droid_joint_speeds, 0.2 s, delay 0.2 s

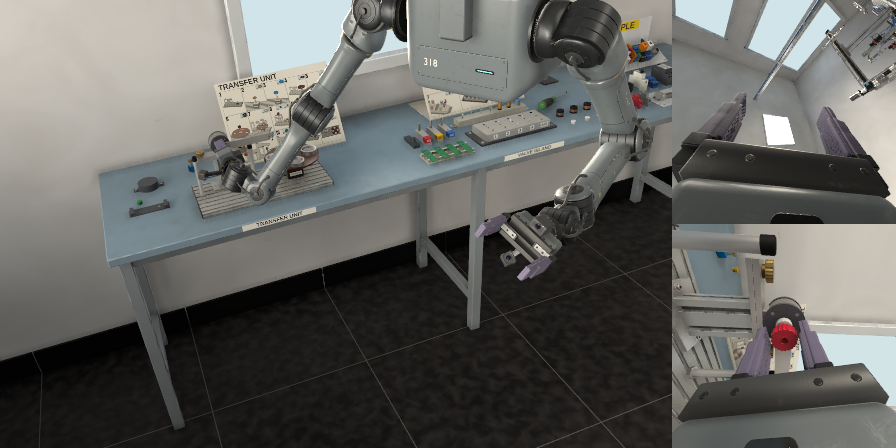R joints 8 35 -19 24 79 -56 135, 148 -809 994, -50 -86 0, 20 -12 97, 39. L joints -37 9 6 126 0 17 36, 423 290 1199, 96 -6 28, 18 90 -40, 94. Torso joints 618. Base. Camera 1270 688 1871, -61 -57 -55, -64 77 -9

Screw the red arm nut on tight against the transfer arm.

[-0.07, 0.12, -0.34, 0.12, -0.02, -0.40, -1.92, 0.59, 0.00, 0.00, 0.00, 0.01, 0.00, -0.01, 0.00, 0.00, -0.004, 0.000, 0.000, 0.00]
